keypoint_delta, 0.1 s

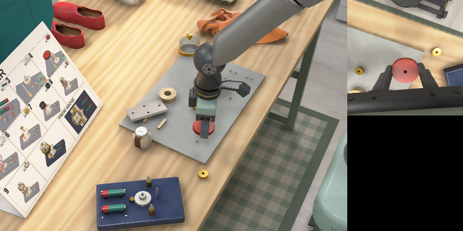R 85 931 850, 0 100 0, -12 0 -99, 52. Base. Camera 1027, 0 73 69, 100 0 0

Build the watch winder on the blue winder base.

R467493450495500490505500510 B500500500
